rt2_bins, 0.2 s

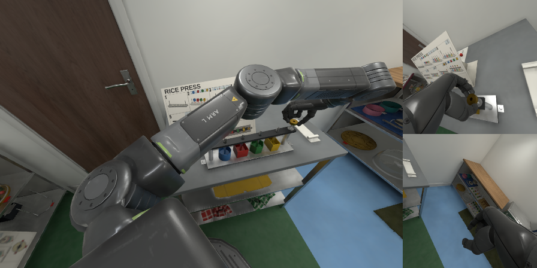R 475 -371 322, 0 0 -100, 100 0 0, 12, tips 14 28 125, 15 66 126, 6 43 74, -10 41 66, -22 39 60. L 634 162 149, 0 2 -100, 2 -100 -1, 21, tips 16 -29 124, 23 -65 125, 6 -65 124, -10 -43 56, -22 -42 51. Base. Head 50 41. Camera 98 62 520, 42 58 -70, 76 -64 -8

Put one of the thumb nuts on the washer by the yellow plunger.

0 128 128 128 128 128 128 224 128 128 128 128 128 128 128 128 128 128 128 128 128 128 128 128 128 128 128 128 128 240 127 129 127 129 127 128 128 128 128 128 128 128 128 128 128 128 128 128 128 128
